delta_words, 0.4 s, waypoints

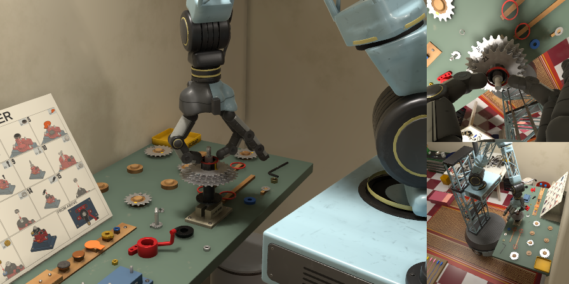R -9 478 1131, 3 100 1, 95 -3 32, 32, tips 0 -29 158, 30 111 167, 0 26 160, -30 112 167. Camera 618, 0 36 93, 100 0 0

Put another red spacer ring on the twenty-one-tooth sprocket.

R down 4 close 15t500503498i500499501m500494498r500499501
